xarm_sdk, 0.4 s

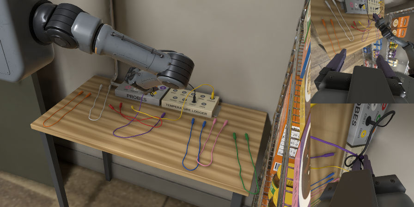R 496 -321 131, 77 -10 -63, 58 51 63, 12. L 350 145 372, 3 -73 -68, -32 -65 69, 94. Base. Camera -647 -811 844, 77 33 -54, 39 -92 0
right.set_servo_cartesian([496.3, -320.8, 131.4, 134.6, 26.9, 106.5])
right.set_gripper_position(106)
left.set_servo_cartesian([350.3, 144.6, 372.5, 134.8, -14.6, -12.0])
left.set_gripper_position(850)
base.move(0.0, 0.0, 0.0)

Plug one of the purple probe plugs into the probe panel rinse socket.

right.set_servo_cartesian([531.9, -314.5, 191.7, 135.9, -2.8, 82.8])
right.set_gripper_position(52)
left.set_servo_cartesian([350.4, 144.6, 372.6, 134.9, -14.6, -12.0])
base.move(0.0, -0.1, 0.0)
